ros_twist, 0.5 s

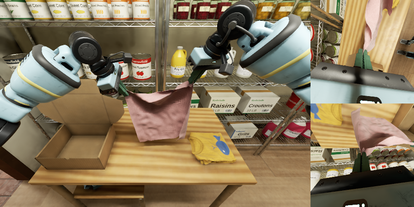R 545 -142 1246, 37 24 -90, -37 92 9, 2. L 545 123 1190, 35 -31 -88, -93 0 -37, 2. Base. Head 0 36. Camera 124 0 1441, 81 0 -59, 0 -100 0

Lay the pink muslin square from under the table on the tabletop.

right_twist: {linear: {x: 0.011, y: -0.026, z: -0.055}, angular: {x: -0.26, y: -0.18, z: 0.35}}
right_gripper: {position: 0.001}
left_twist: {linear: {x: 0.011, y: 0.004, z: 0.039}, angular: {x: 0.25, y: -0.12, z: 0.09}}
left_gripper: {position: 0.000}
cmd_vel: {linear: {x: 0.000, y: 0.000}, angular: {z: 0.000}}
head: {pan: 0.00, tilt: 0.00}
